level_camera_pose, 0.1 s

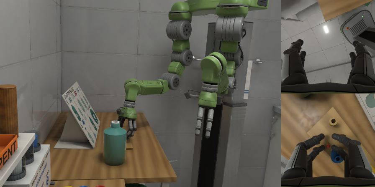R -61 479 1263, -12 97 -20, -85 1 53, 18, tips 19 -16 147, 18 18 146, -18 17 147, -18 -17 147. L 260 322 967, -7 100 -4, 26 6 97, 126, tips 18 74 147, 18 -74 147, -18 -74 147, -18 74 147. Base. Camera 1308, 1 20 98, 100 -5 0
R485620566488597480415501553018t500500500i500500500m500500500r500500500 L565581492493600496526506597126t500500500i500500500m500500500r500500500 B500500500

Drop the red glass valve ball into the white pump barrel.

R485622566488597479415500553011t500504500i500496500m500495500r500505500
